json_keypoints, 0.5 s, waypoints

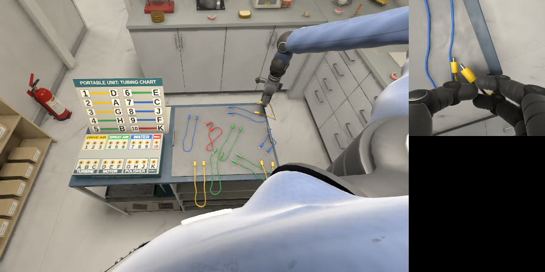R 636 -658 64, 0 0 -100, 67 -75 0, 0, tips 0 -10 158, 15 7 160, -15 5 159. Base. Head -25 58. Camera 119 -40 901, 47 -22 -85, -43 -90 0
{"arm": {"points": [636.6, -658.5, 184.0, 629.8, -650.6, 64.0, 643.1, -665.5, 64.0], "thumb": [0.0, -9.7, 158.2], "index": [15.2, 6.8, 160.0], "middle": [-15.2, 4.8, 159.0]}, "base": [0.0, 0.0, 0.000], "head": [-0.441, 1.017]}

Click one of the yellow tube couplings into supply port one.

{"arm": {"points": [623.4, -655.0, 352.3, 625.0, -631.6, 234.2, 642.6, -641.1, 234.3], "thumb": [0.0, -8.0, 157.1], "index": [15.2, 4.1, 158.8], "middle": [-15.2, 4.3, 158.8]}, "head": [-0.439, 1.017]}
